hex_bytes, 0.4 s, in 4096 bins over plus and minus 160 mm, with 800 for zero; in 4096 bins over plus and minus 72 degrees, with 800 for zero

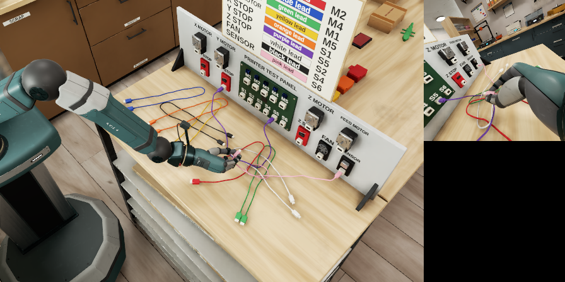R 64 943 690, 73 39 56, 61 0 -79, 1, tips 16 35 124, 16 58 125, 6 45 64. Base. Camera 1009, -1 78 62, 100 1 0

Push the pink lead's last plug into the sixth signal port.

AB17F0AF085A8017E1FFF80F82B7E98127C87EA80180F806800800800
